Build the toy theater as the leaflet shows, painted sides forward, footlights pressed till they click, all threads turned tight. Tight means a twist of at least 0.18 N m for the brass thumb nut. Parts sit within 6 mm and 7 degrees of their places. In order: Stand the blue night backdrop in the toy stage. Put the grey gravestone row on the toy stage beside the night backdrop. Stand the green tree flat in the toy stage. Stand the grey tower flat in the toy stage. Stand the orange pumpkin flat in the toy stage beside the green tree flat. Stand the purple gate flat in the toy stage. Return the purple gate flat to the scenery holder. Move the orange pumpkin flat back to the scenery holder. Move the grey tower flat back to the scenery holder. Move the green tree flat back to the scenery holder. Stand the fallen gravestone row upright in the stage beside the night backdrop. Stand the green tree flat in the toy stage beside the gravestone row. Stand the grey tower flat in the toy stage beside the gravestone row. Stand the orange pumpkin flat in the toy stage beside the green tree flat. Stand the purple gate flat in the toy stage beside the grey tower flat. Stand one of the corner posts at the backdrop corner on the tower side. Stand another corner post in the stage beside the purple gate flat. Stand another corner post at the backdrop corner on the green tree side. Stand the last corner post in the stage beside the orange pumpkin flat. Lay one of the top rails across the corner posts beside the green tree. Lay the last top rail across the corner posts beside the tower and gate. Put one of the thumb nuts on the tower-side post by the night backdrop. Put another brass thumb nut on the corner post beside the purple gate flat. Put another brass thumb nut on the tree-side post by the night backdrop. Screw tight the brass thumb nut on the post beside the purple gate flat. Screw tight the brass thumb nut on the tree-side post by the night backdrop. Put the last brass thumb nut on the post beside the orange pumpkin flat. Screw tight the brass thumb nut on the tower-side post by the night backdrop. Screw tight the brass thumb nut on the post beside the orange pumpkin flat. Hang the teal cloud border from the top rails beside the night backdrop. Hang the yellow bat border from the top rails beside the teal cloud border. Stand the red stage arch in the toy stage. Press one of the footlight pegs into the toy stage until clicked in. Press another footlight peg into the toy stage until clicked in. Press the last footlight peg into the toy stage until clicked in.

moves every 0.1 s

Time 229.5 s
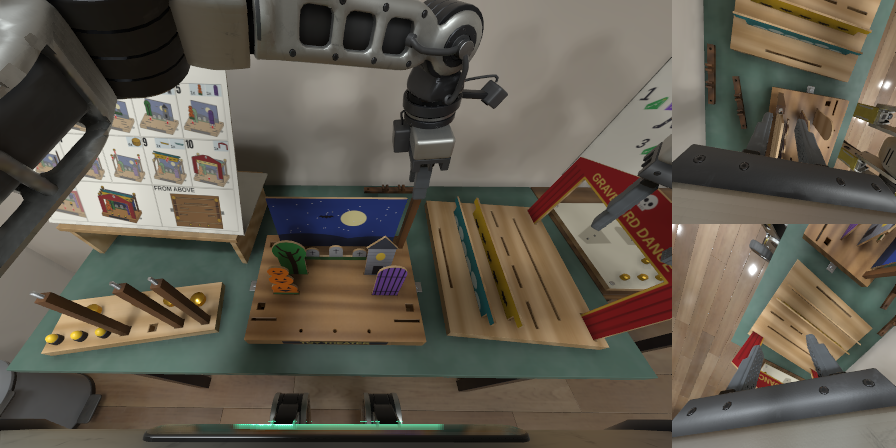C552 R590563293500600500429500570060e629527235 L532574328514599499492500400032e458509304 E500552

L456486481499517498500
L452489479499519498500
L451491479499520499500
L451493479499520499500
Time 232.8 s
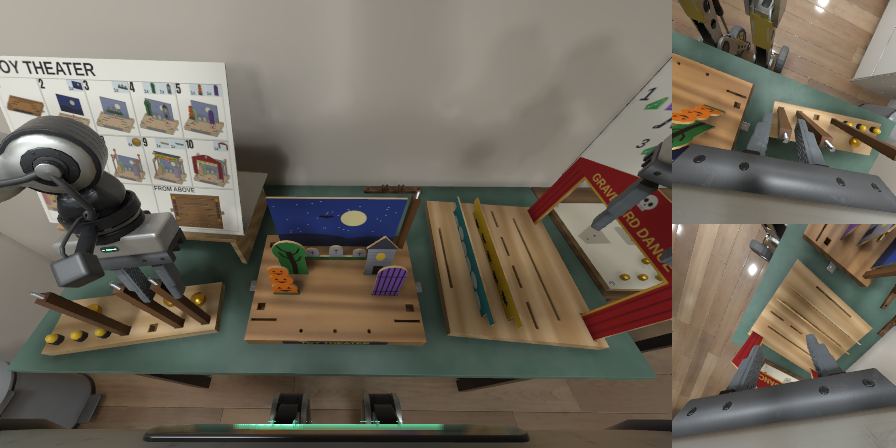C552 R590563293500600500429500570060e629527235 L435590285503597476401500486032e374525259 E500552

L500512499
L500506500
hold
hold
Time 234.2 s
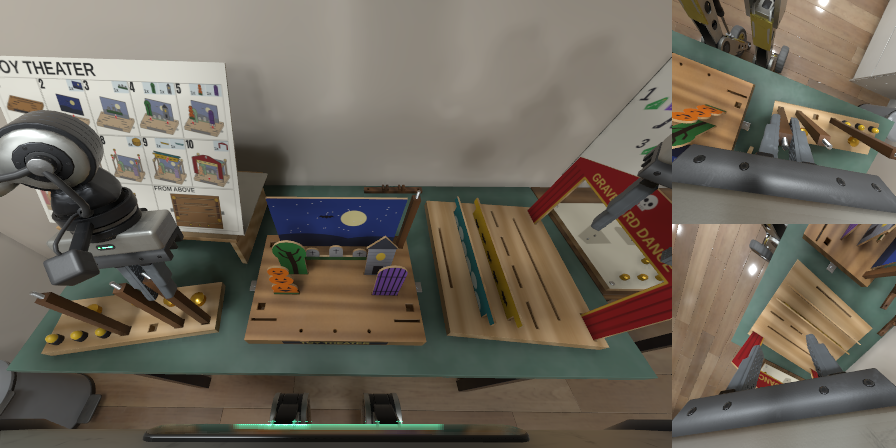C552 R590563293500600500429500570060e629527235 L435586285503597476401500486013e373524258 E500552

L515475501
L529479502500501500500
L542484503500502500500e523484542
L549488503500502500500e531483548
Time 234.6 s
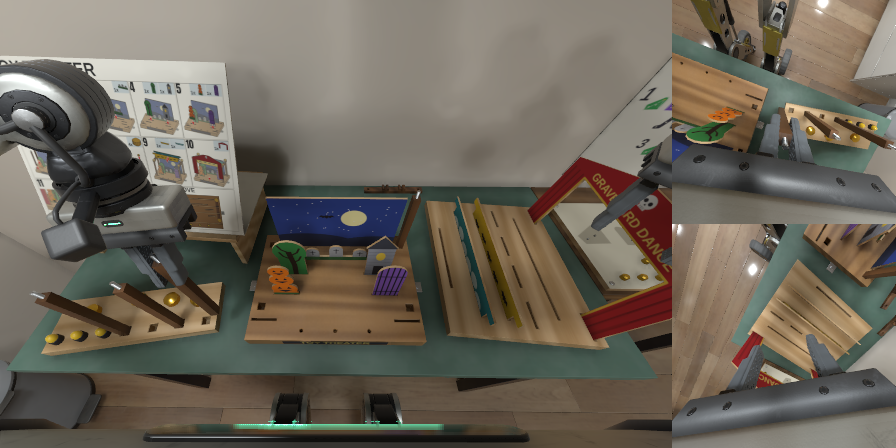C552 R590563293500600500429500570060e629527235 L446577286503597476401500487013e379519269 E500552

L552491503500502500500e536486548
L553494503500502499500e542488545
L553496503499502499500e545490541
L553497503500502499500e548492536
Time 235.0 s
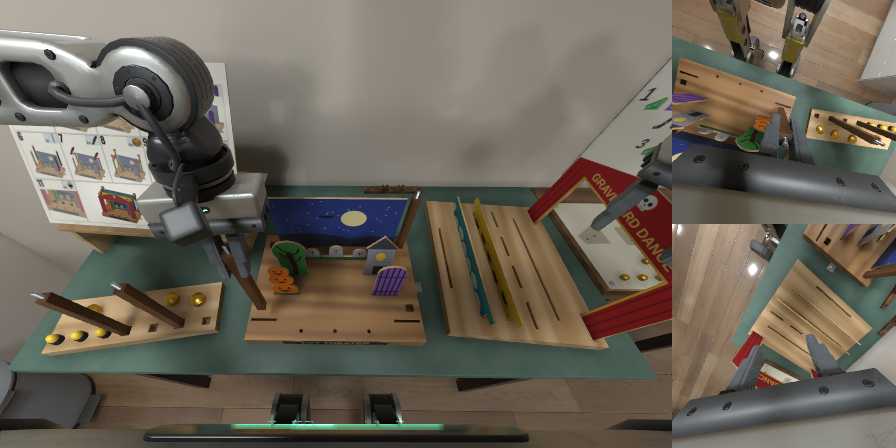C552 R590563293500600500429500570060e629527235 L469574287502597476400499491013e397514289 E500552

L553499503500502499500e550494531
L553500504500502499500
L553501504500502499500
L553502503500502499500
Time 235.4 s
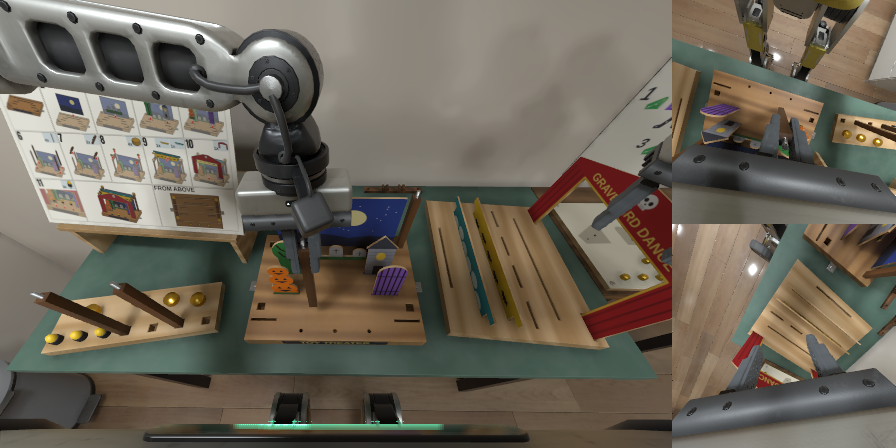C552 R590563293500600500429500570060e629527235 L492574288501597475400500494013e419512301 E500552

L553504503501502500500
L553505504501502500500
L552506504500502499500e553502504
L551508504500502499500e550506501
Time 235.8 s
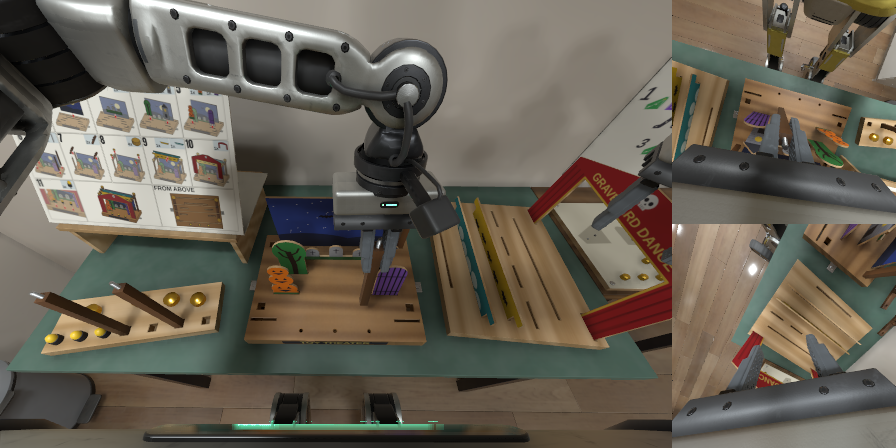C552 R590563293500600500429500570060e629527235 L515575290500597475400499497013e443513306 E500552

L549512504501502499500e549510498
L545515504501502500500
L532515504
L519514503500501499500
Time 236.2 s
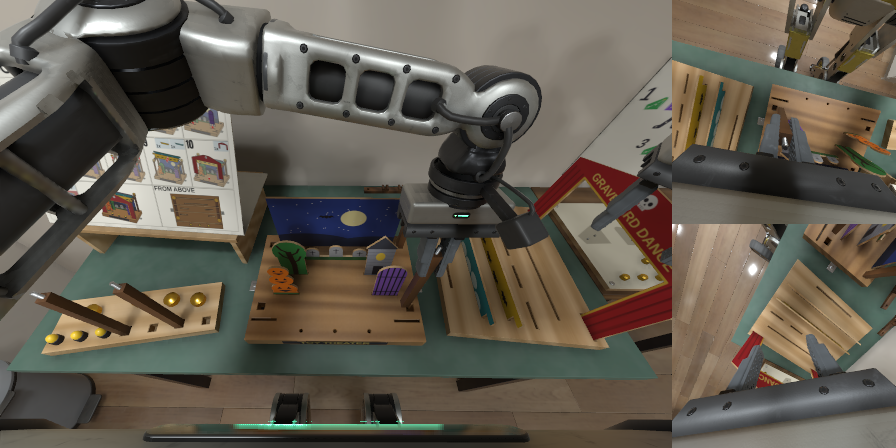C552 R590563293500600500429500570060e629527235 L533581291499597476400499499013e462518304 E500552

L508510502
L502507501
hold
hold
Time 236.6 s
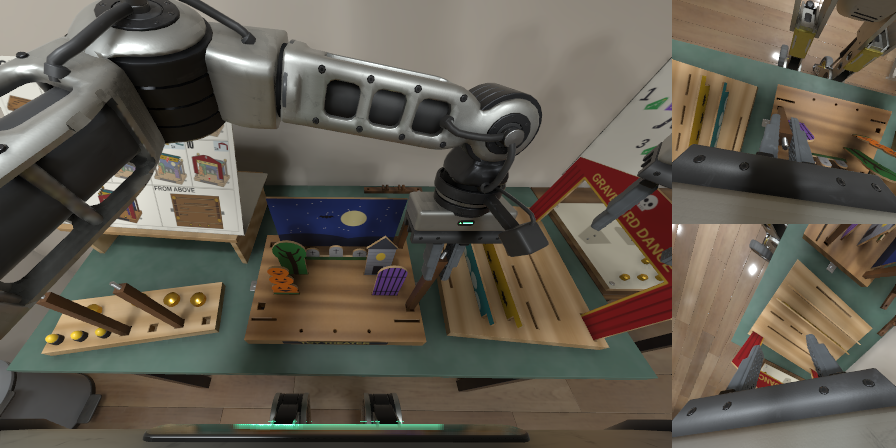C552 R590563293500600500429500570060e629527235 L536584291500597475400500500013e464520304 E500552

hold
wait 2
L500501500
L500503500
L500506500
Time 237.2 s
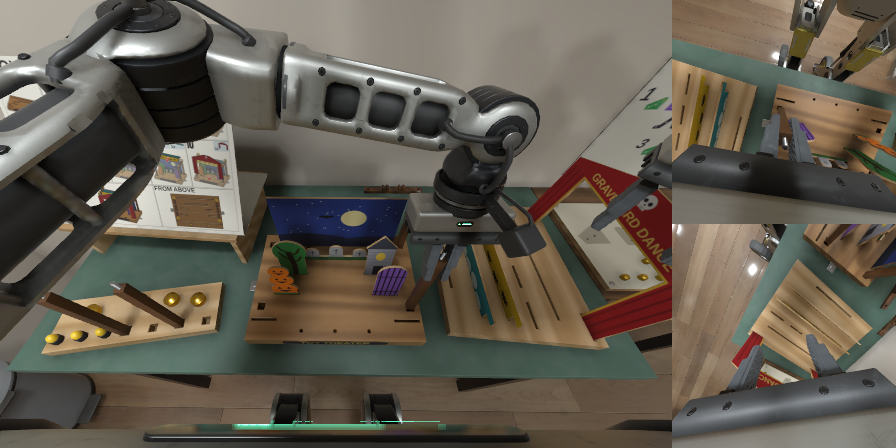C552 R590563293500600500429500570060e629527235 L536585291500597476400500500013e464520304 E500552

L501506500
L501506500
L500506500
L499506501
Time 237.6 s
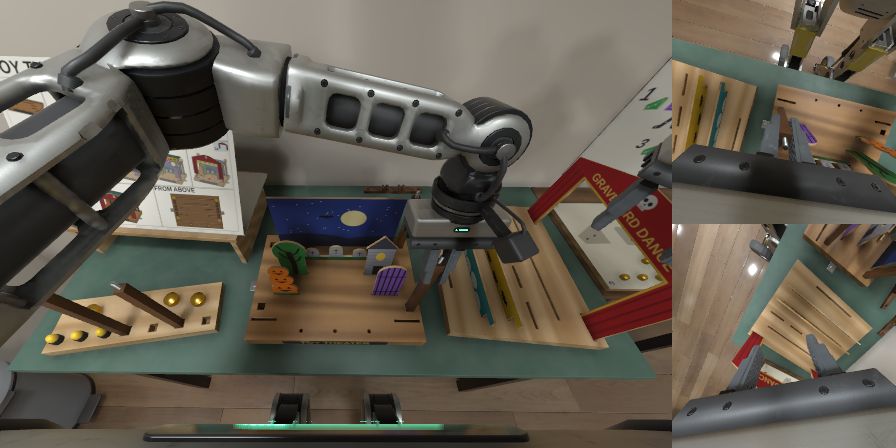C552 R590563293500600500429500570060e629527235 L536588291501597475400501500013e464522304 E500552

L499505501
L500506501501500501500
L500506501
L500506501
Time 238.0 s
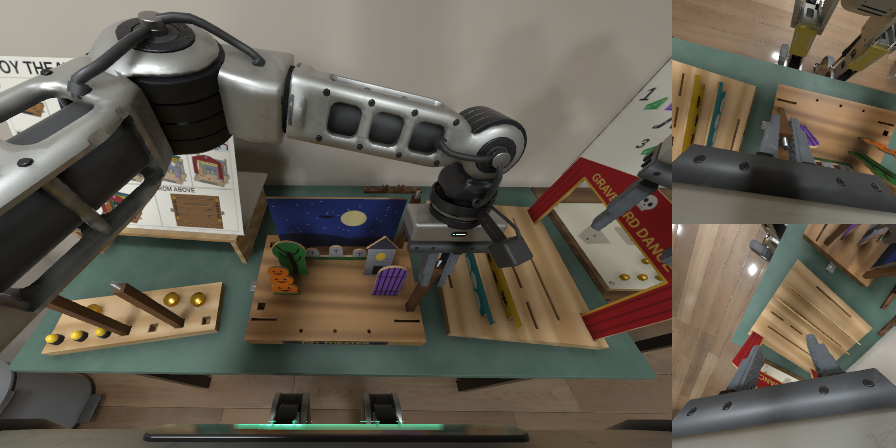C552 R590563293500600500429500570060e629527235 L536590291500597475400500500013e465523304 E500552

L499506501
L499506501
L499505501
L500503501
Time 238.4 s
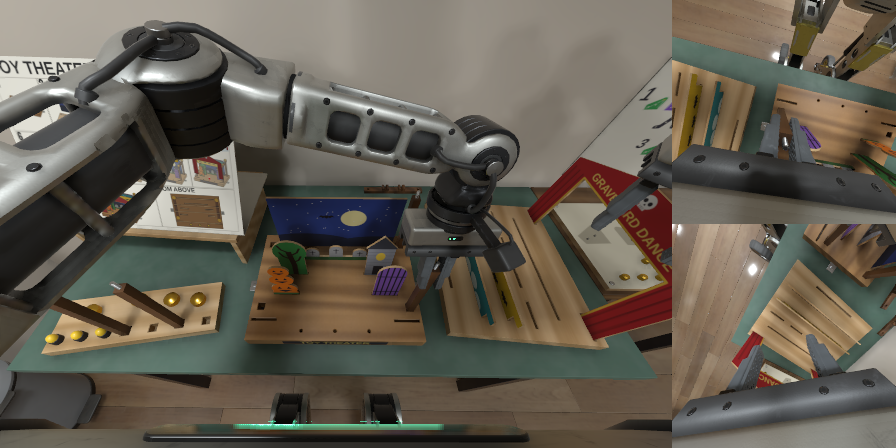C552 R590563293500600500429500570060e629527235 L536593291500597475400500500013e465525304 E500552

hold
hold
L499501501501500500513
hold
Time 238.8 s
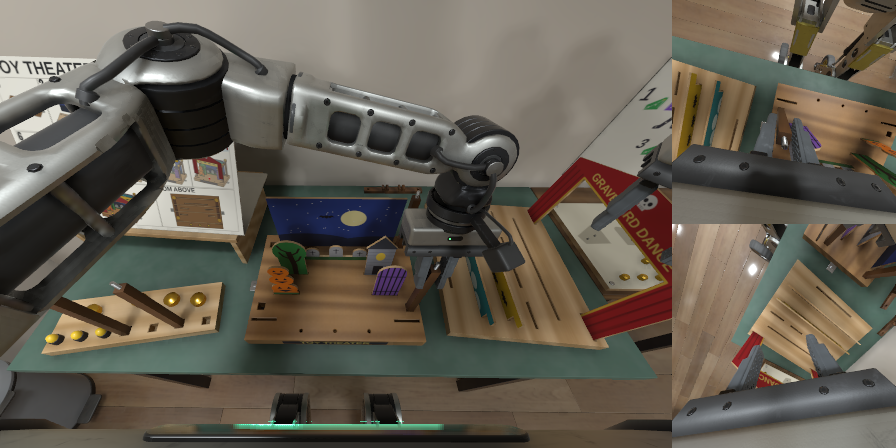C552 R590563293500600500429500570060e629527235 L536593292500597476400500500026e465525304 E500552

hold
hold
L501499499
L501492499
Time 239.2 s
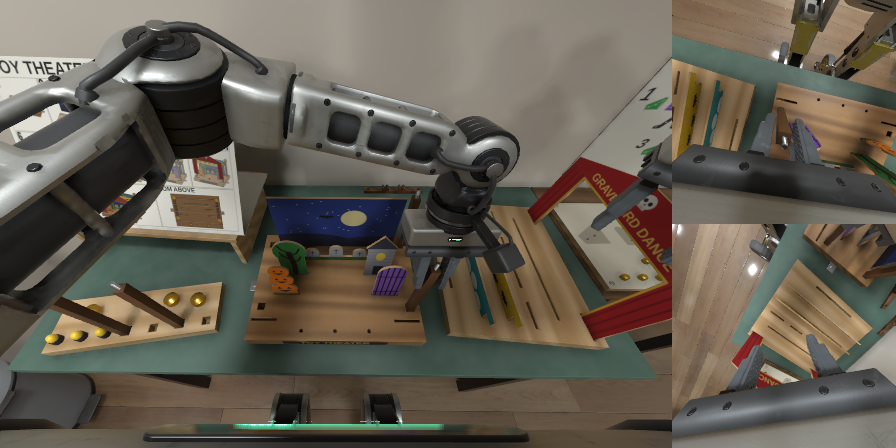C552 R590563293500600500429500570060e629527235 L536592291500597476400500500026e465525304 E500552

L500483500
L500472500
L500464500500500500506
L492463499500497500500
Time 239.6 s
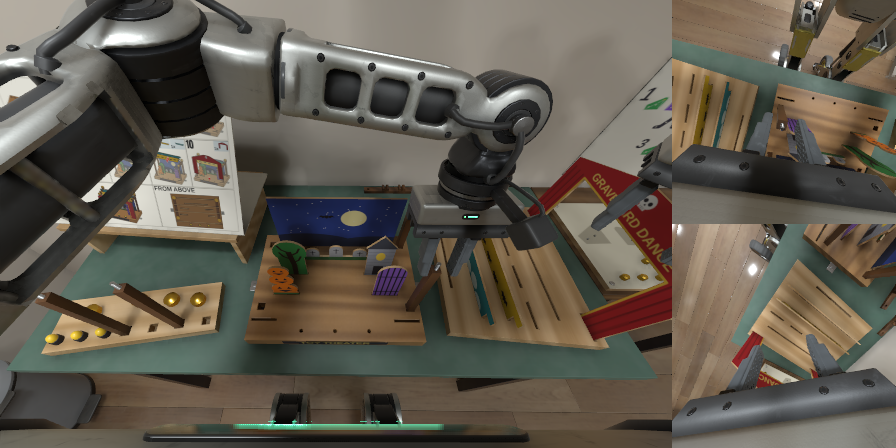C552 R590563293500600500429500570060e629527235 L535579291500597476400500500032e464519304 E500552

L481468498500493500500
L468475498501489500500e465477503
L457480497502484501500e452477502
L450485497502482501500e444481499
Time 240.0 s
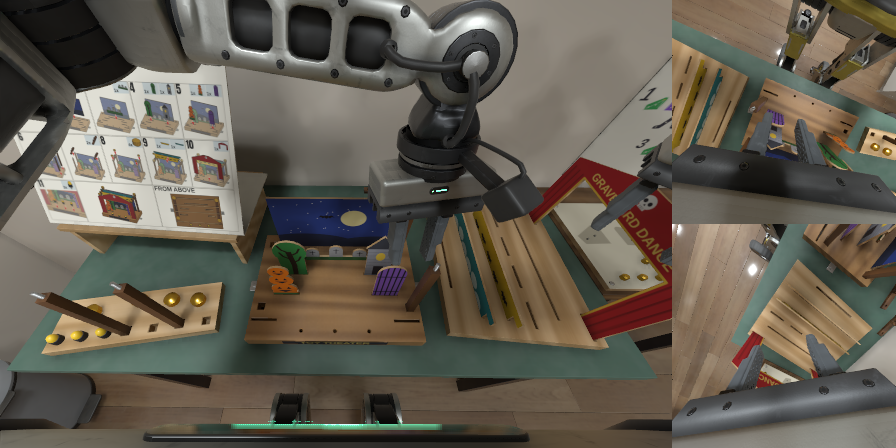C552 R590563293499600500429500570060e629527235 L520569290504598479402500480032e449510305 E500552

L447489497502481501500
L446492496502480501500
L446493496502480501500
L445495497502481502500
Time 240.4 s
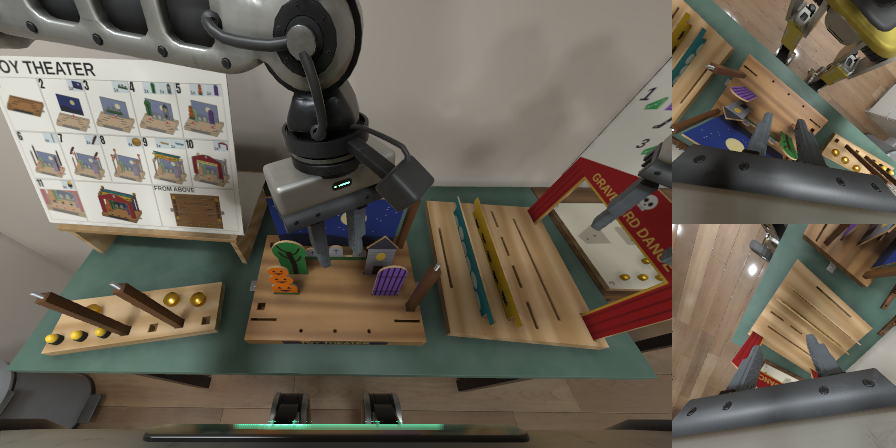C552 R590563293499600500429500570060e629527235 L497565289509598485412501453032e424504301 E500552

L445497497502481503500
L445498497502481503500e445496470
L445498497502480502500e446499464
L445499497502480502500e447506459
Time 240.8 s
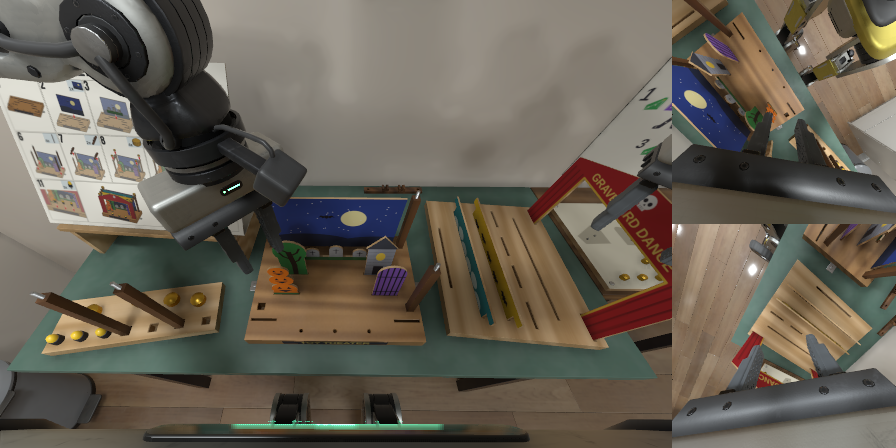C552 R590563293499600500429500570060e629527235 L474565287510599491429501429032e399503288 E500552

L445500497502481503500e450513456
L444501497501481503500e454516450
L444501497501480503500
L444502496501480503500
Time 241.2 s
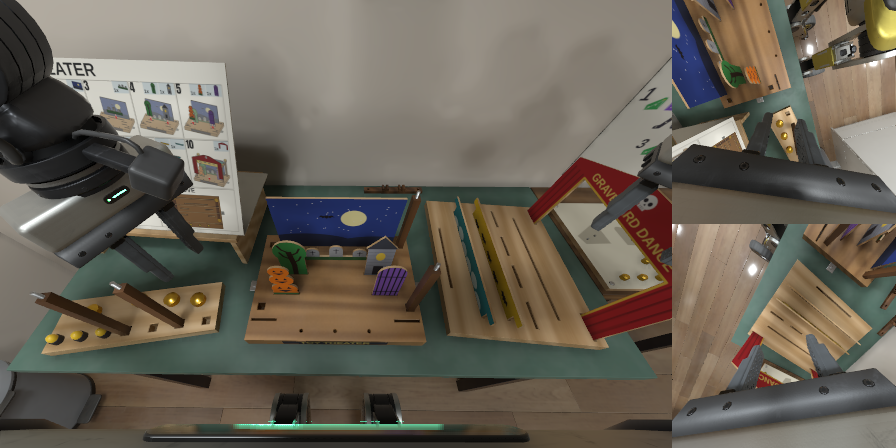C552 R590563293499600500429500570060e629527235 L450565285509600496453501412032e379510266 E500552

L444503497501481504500
L444504497501481504500
L443505497500480504500
L443506496500480504500
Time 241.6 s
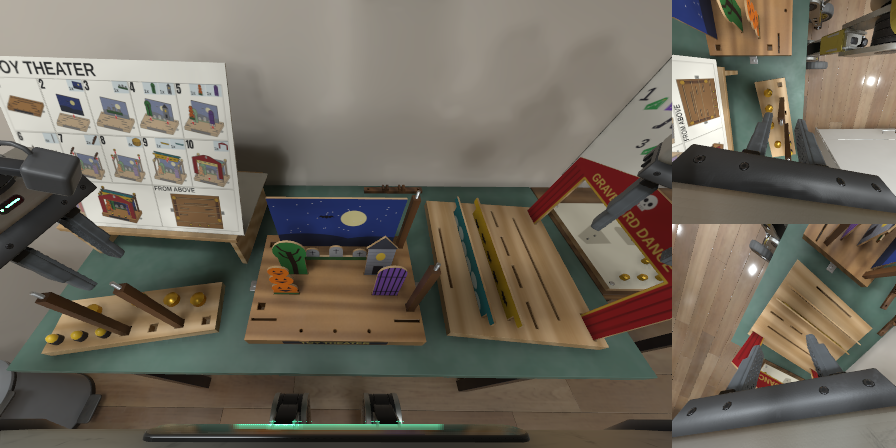C552 R590563293499600500429500570060e629527235 L426566283506600499480500402032e370524241 E500552

L443508496500481504500
L445510497500481504500e502528457
L447512497500482503500e506523465
L457514497500486503500
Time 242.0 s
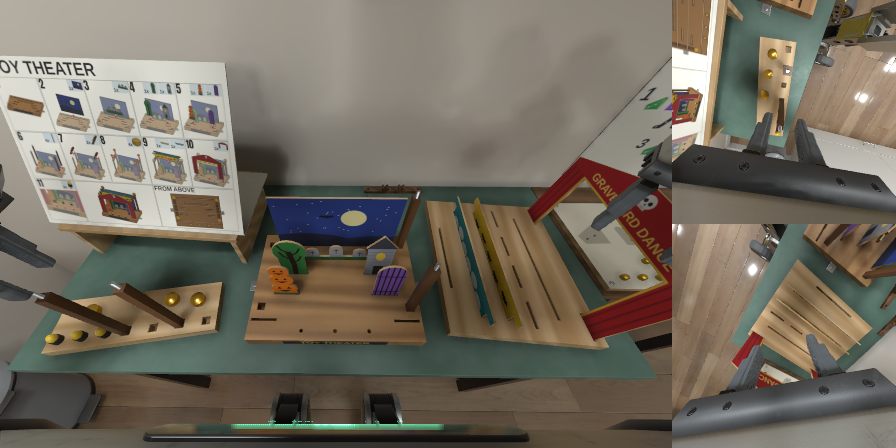C552 R590563293500600500429500570060e629527235 L404571282502600501507500400032e370536222 E500552

L469514498499490503500
L483511499499494502500
L492508500
hold
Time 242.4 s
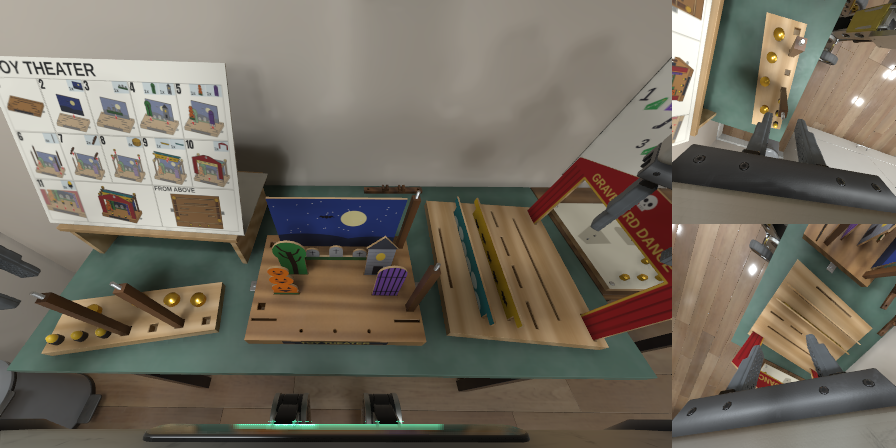C552 R590563293500600500429500570060e629527235 L398575281500600500514500401032e372538216 E500552

hold
hold
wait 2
L500508500
L500516501
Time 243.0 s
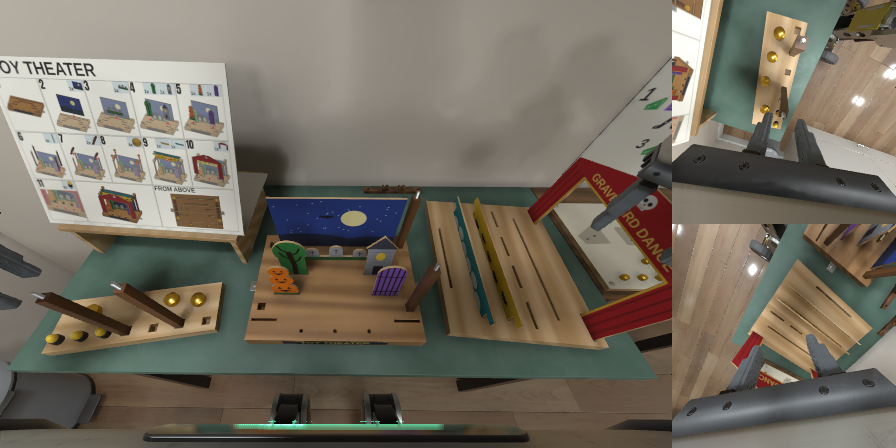C552 R590563293500600500429500570060e629527235 L397576281500600500514500401032e372538216 E500552

L500522500
L499525500
L499527500e501503494
L499525500e501502497
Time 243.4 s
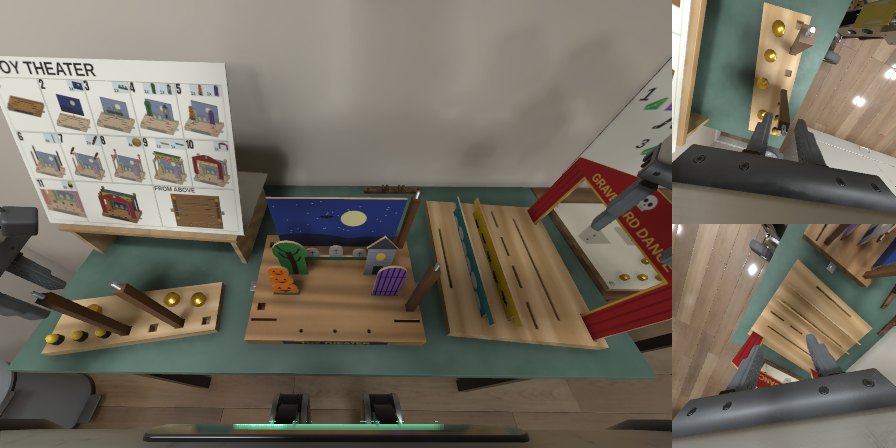C552 R590563293500600500429500570060e629527235 L397587281500600500514500401032e372538214 E500552

L500519501e500500499
L500512500e500500499
L500505500
L500502500
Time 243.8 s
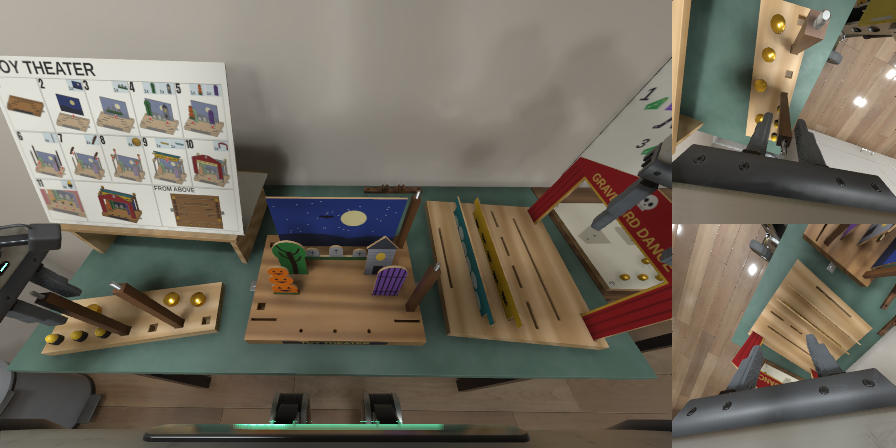C552 R590563293500600500429500570060e629527235 L397593281500600500514500401032e372538214 E500552

hold
L500500500500500500468
hold
hold
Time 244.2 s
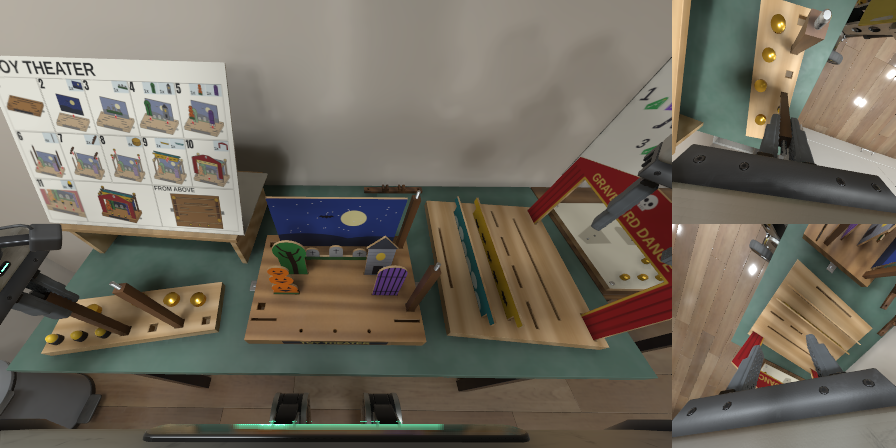C552 R590563293500600500429500570060e629527235 L397593281500600500514500401013e372538214 E500552

hold
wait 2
L500491500
L500481501
L501474501
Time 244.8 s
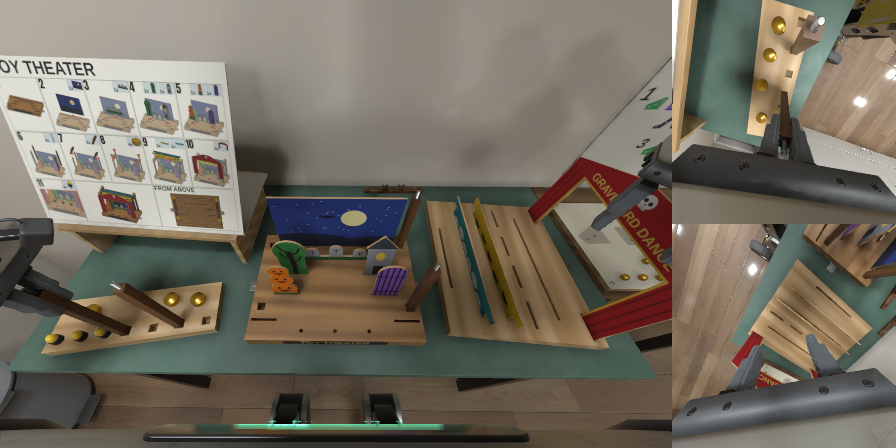C552 R590563293500600500429500570060e629527235 L397589281500600500514500401013e372538214 E500552

L504469503
L514466510500501500500
L524465518
L531466524500502500500
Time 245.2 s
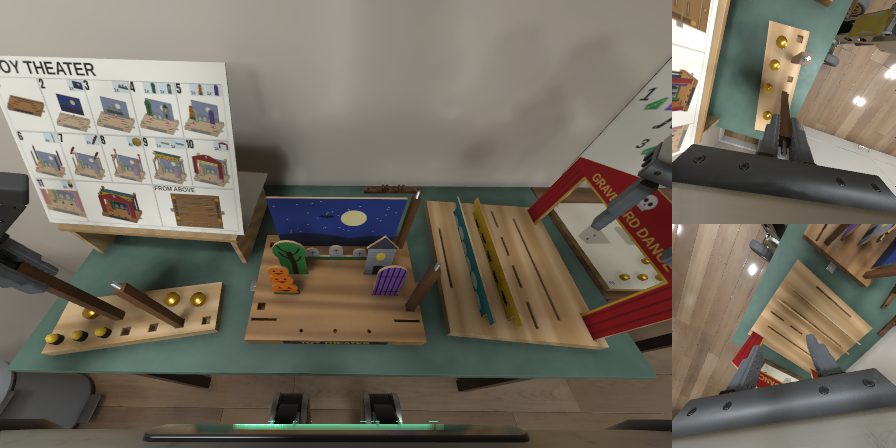C552 R590563293500600500429500570060e629527235 L403575286500600500513500401013e370533223 E500552

L535468527500503500500
L537471528
L538473529500502499500
L539475530500503499500e513466550
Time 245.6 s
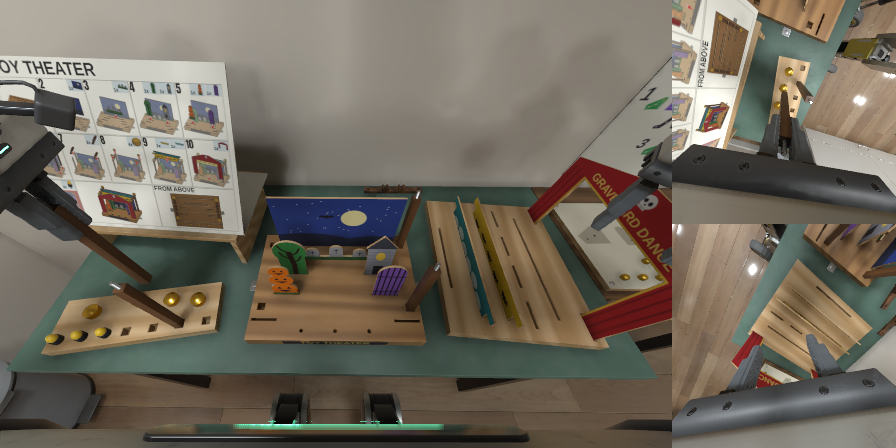C552 R590563293500600500429500570060e629527235 L418562298500600500510500400013e370521246 E500552

L540477530500503500500e519465549
L541479531501503500500e524468547
L542481532501503500500e528473545
L542484532500503500500e531476542
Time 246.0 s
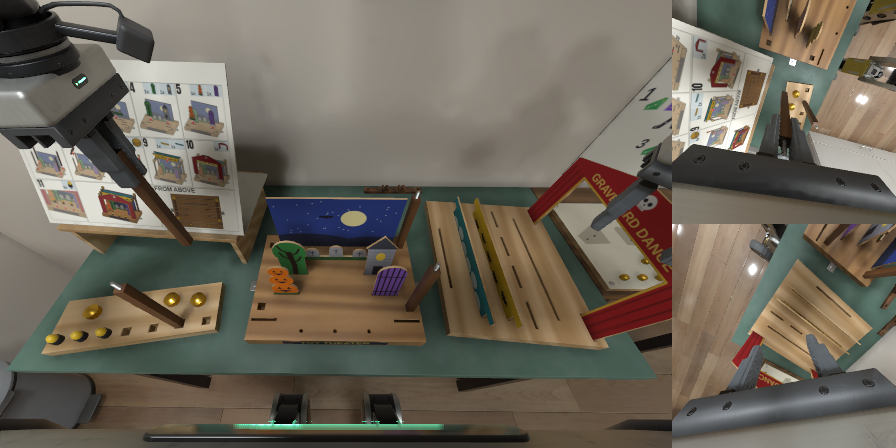C552 R590563293500600500429500570060e629527235 L436552311499600500505500400013e380507267 E500552

L542488532500503500500
L543494533501503499500
L542502532
L534515526500502500500
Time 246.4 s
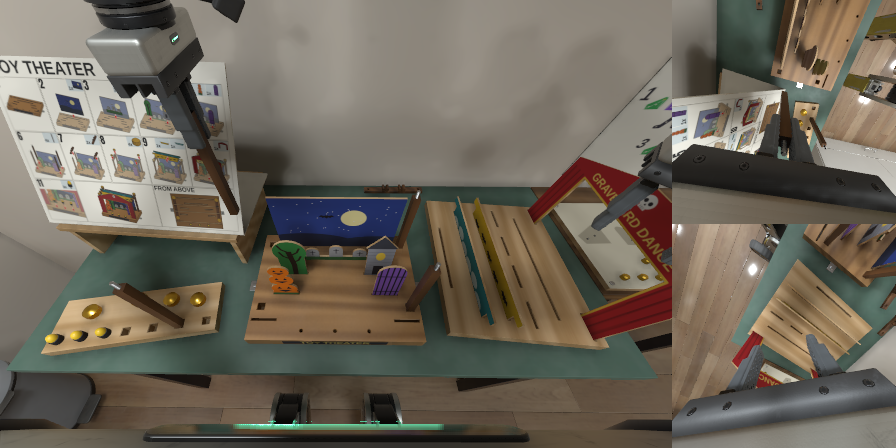C552 R590563293500600500429500570060e629527235 L454549325500600500502500400013e396501284 E500552

L523529518500502500500
L511542509e508513512
L503550503
L500553500
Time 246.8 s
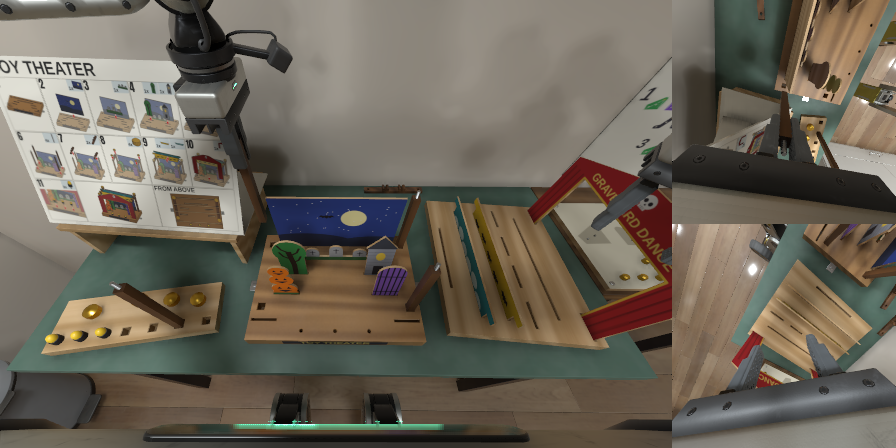C552 R590563293500600500429500570060e629527235 L461566330500600500500500400013e401506290 E500552

L499550500
L499538500
L500524500
L500513499
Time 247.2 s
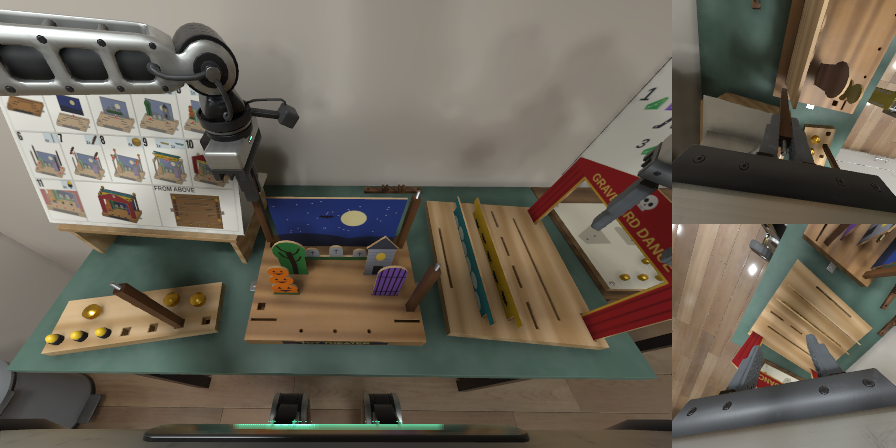C552 R590563293500600500429500570060e629527235 L461583330500600500500500400013e401514292 E500552

L500507499
hold
hold
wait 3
L500501500
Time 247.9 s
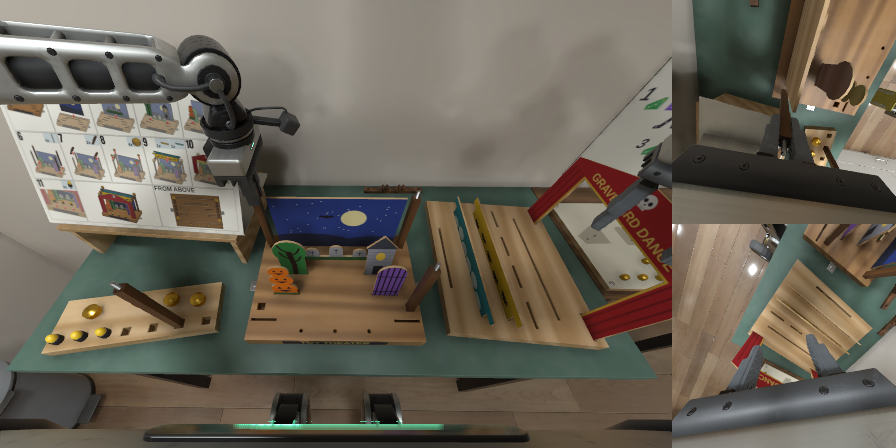C552 R590563293500600500429500570060e629527235 L461585330500600500500500400013e401515293 E500552

L501504501
L502506501
L502506500500501500500
L501505500
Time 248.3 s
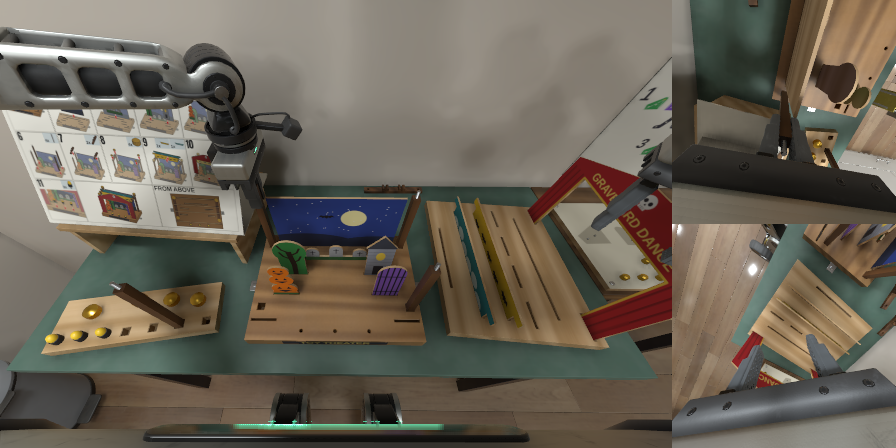C552 R590563293500600500429500570060e629527235 L461587330500600500499500400013e402516293 E500552

L500505500
L500505500
L500506500
L500506500
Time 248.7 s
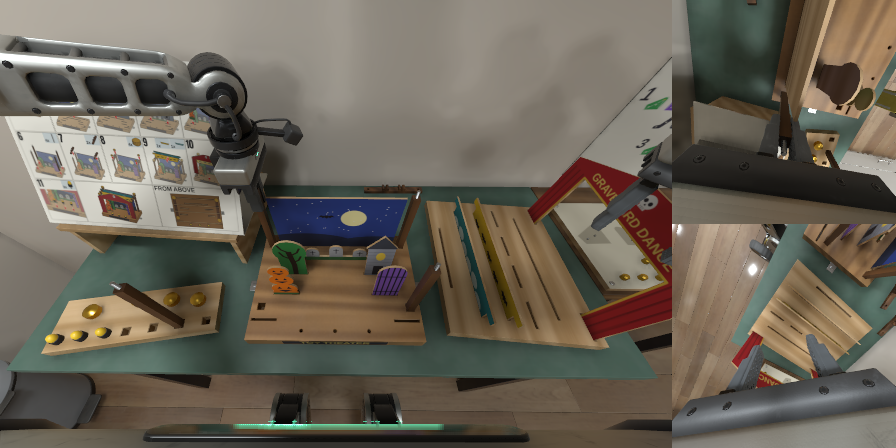C552 R590563293500600500429500570060e629527235 L461589330500600500499500400013e402517294 E500552

L500506500
L500506500
L500506500
L500505500
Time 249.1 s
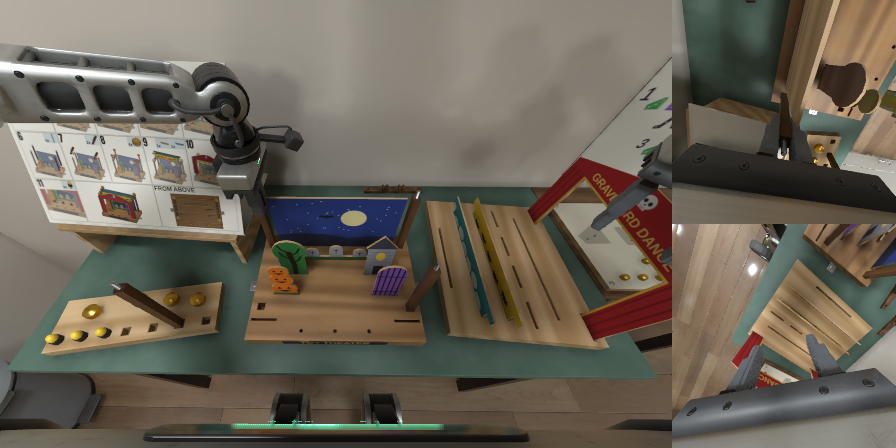C552 R590563293500600500429500570060e629527235 L461592330500600500499500400013e402518294 E500552

L500505500e502498501
Le502498501
hold
hold
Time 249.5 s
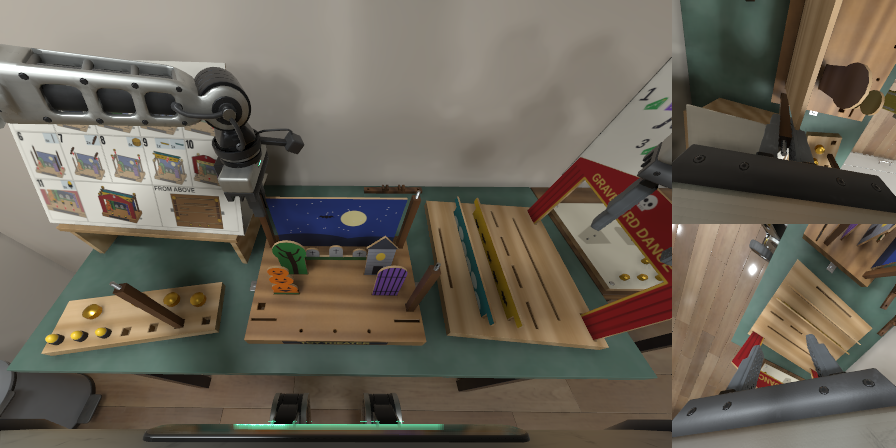C552 R590563293500600500429500570060e629527235 L461593330500600500499500400013e402518294 E500552

L500500500500500500513
hold
hold
hold
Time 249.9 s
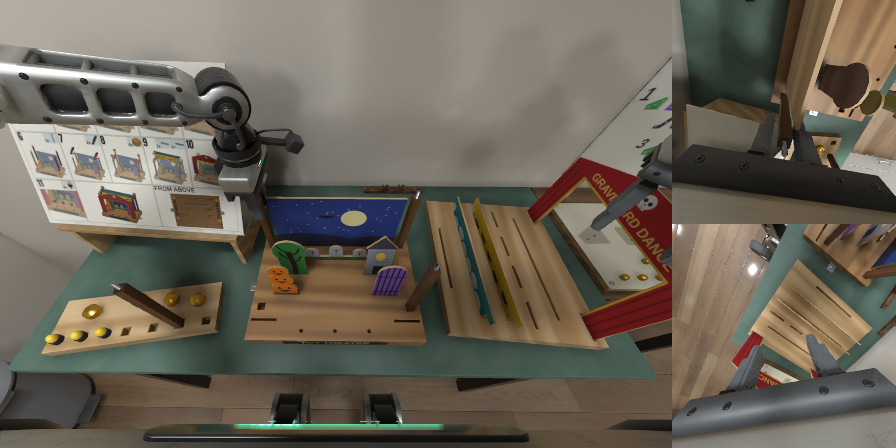C552 R590563293500600500429500570060e629527235 L461593330500600500499500400026e402518294 E500552

L500495500
L500486500
L500474500
L499463499
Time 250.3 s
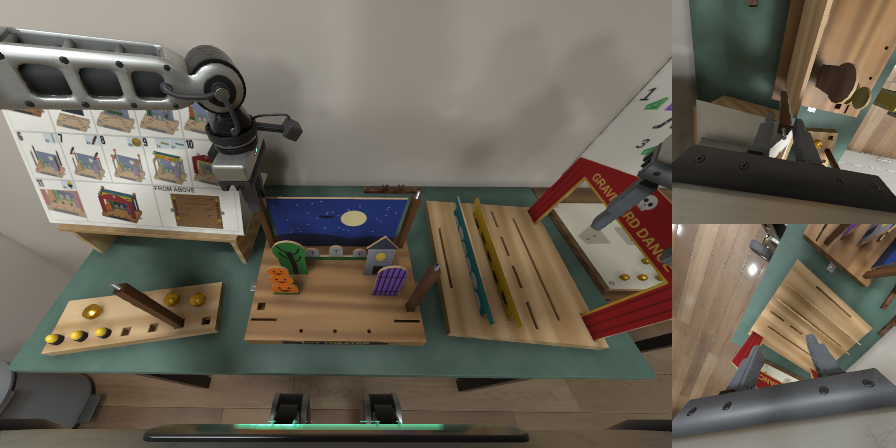C552 R590563293500600500429500570060e629527235 L461585330500600500499500400026e402515293 E500552

L494459493500506499506
L487462484500515497500
L479469475499523496500
L473476468498529496500
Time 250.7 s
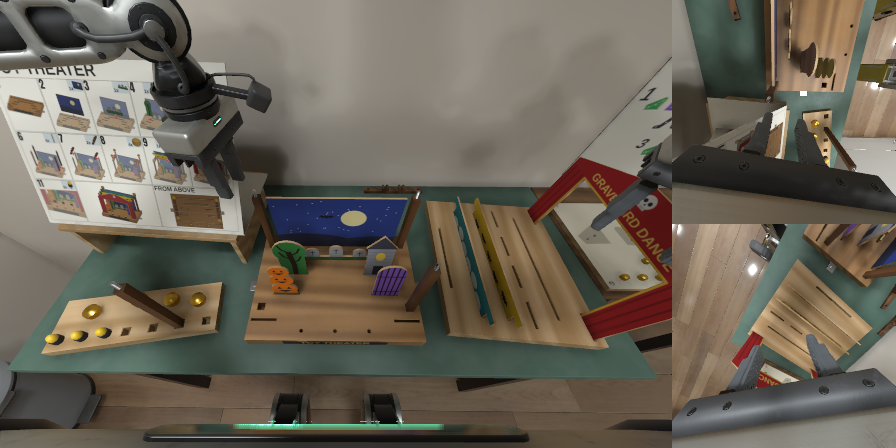C552 R590563293500600500429500570060e629527235 L455570322504600499474500403032e394510285 E500552

L470484464498531495500e466503463
L469490463497532495500e468505461
L469495462496533496500
L469498462496533496500
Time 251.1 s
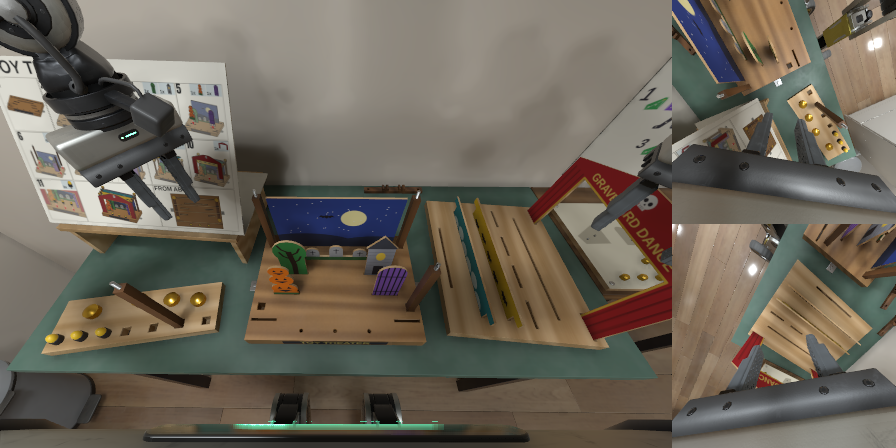C552 R590563293499600500429500570060e629527235 L441565306509599492432500427032e380513269 E500552

L469501462495532496500
L468504462494532497500
L469509464495532498500
L470515465495531499500
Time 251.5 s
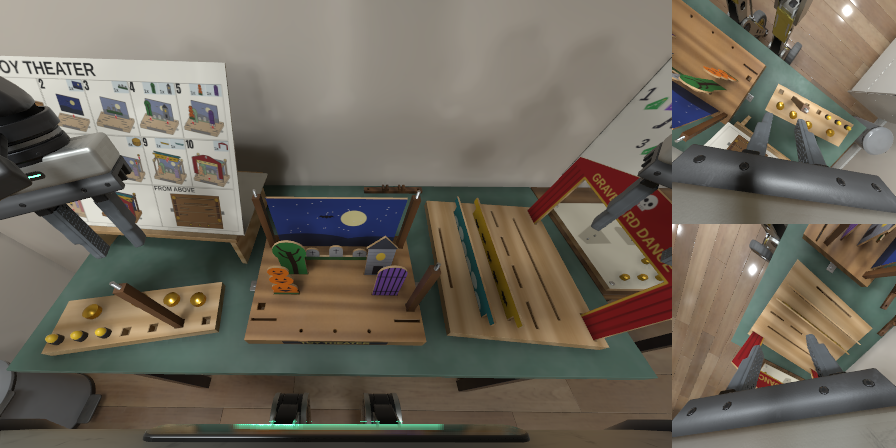C552 R590563293500600500429500570060e629527235 L428568290508598482406501466032e372520253 E500552

L475517471495524500500
L484516482496515500500
L493513492498508500500
L498509497
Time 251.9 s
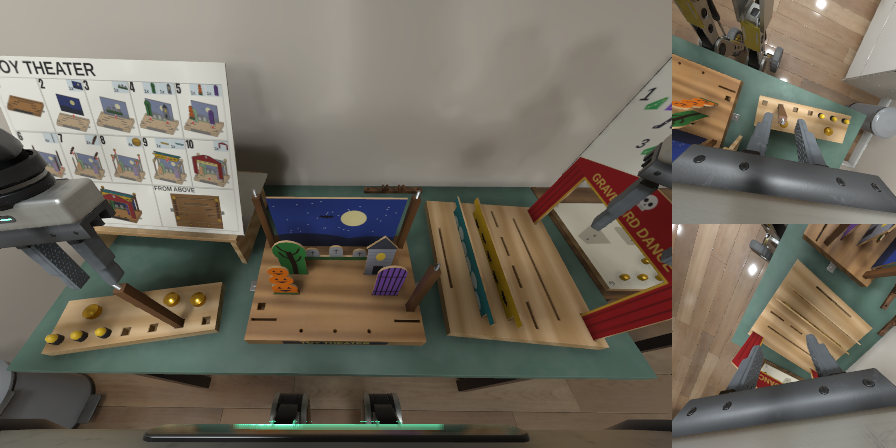C552 R590563293500600500429500570060e629527235 L422574283504597476401500486032e370524245 E500552

L499505500
hold
hold
hold
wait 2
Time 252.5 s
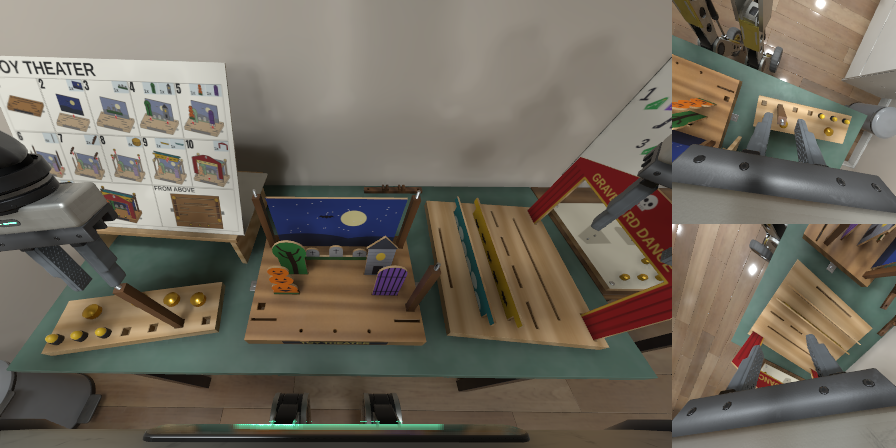C552 R590563293500600500429500570060e629527235 L422575283503597476401500485032e370525245 E500552

L500507500
L500515500
L500522499
L501525499
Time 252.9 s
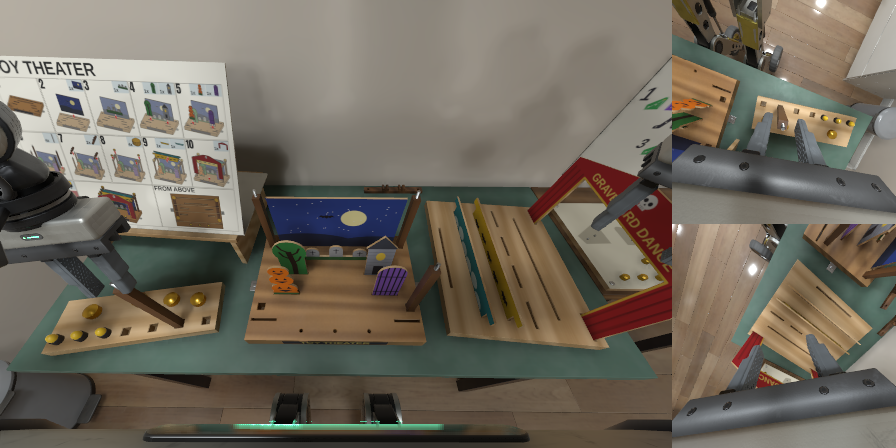C552 R590563293500600500429500570060e629527235 L422582283503597476401500485032e370526245 E500552

L500527499
L500525500
L500519500
L500512500
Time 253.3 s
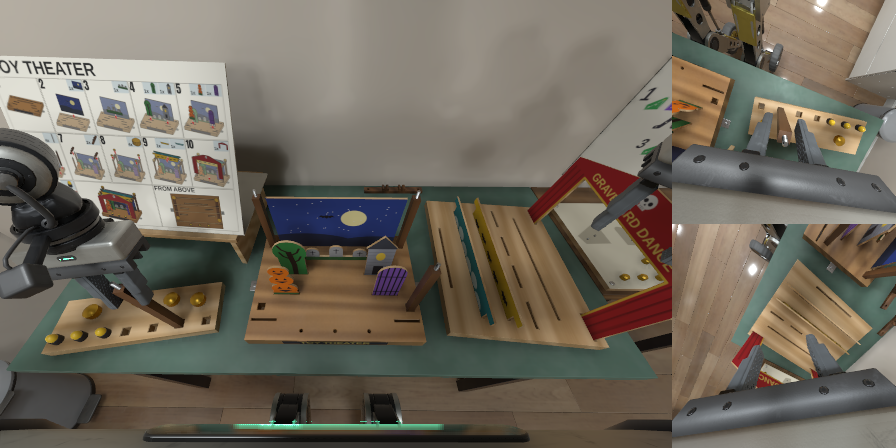C552 R590563293500600500429500570060e629527235 L422592283503597476401500485032e370527246 E500552

L500506500
hold
hold
L500500500500500500468
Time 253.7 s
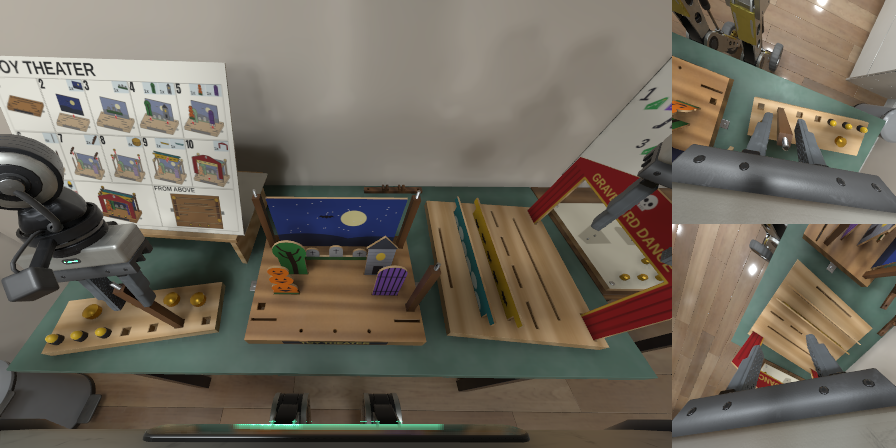C552 R590563293500600500429500570060e629527235 L422593283503597476401500485032e370527246 E500552

hold
hold
hold
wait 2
L500492500
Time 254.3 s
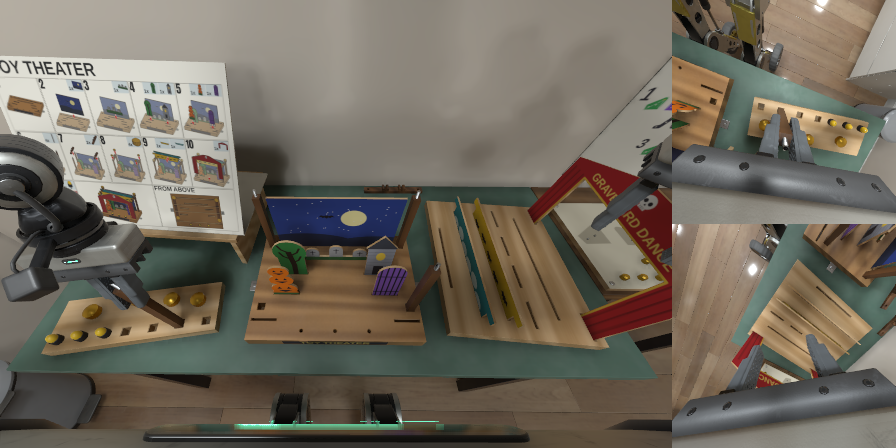C552 R590563293500600500429500570060e629527235 L422593283504597476401500485013e370527246 E500552

L500483500
L501477500
L503475501
L512477503500502500500
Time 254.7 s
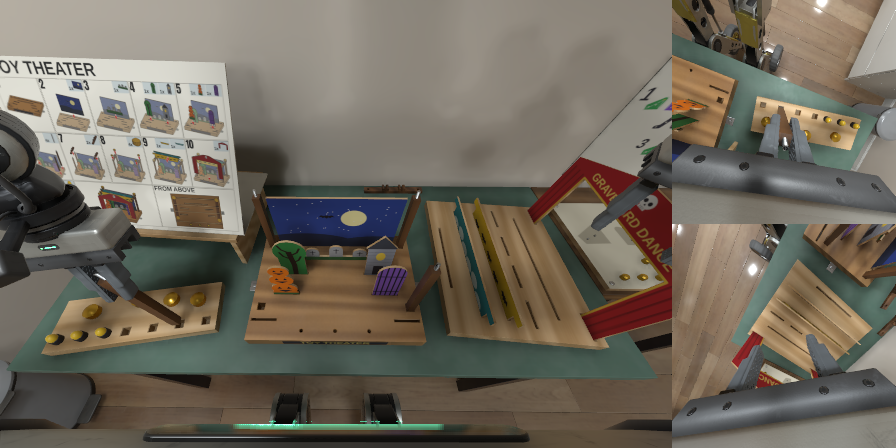C552 R590563293500600500429500570060e629527235 L423584283504597476401500485013e370526245 E500552

L523481505500503500500e506487524
L536487507500504500500
L545492510500505500500
L549499510499505500500
